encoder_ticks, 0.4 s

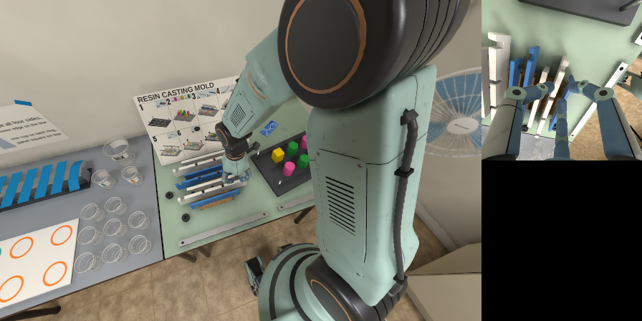R joints -15 18 127 -5 28 -151, 350 94 904, -1 -1 -100, -98 18 1, 26, tips 0 -22 146, 18 10 146, -18 11 146. Torso joints 278. Base. Camera 38 187 1515, 51 -18 -84, -33 -94 0
1882,2256,3493,1996,2365,326,26,0,-22,146,18,10,146,-18,11,146,278,0,0,2048

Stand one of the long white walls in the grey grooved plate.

1802,2306,3464,1983,2344,309,28,0,-22,146,18,11,146,-18,11,146,278,0,0,2048
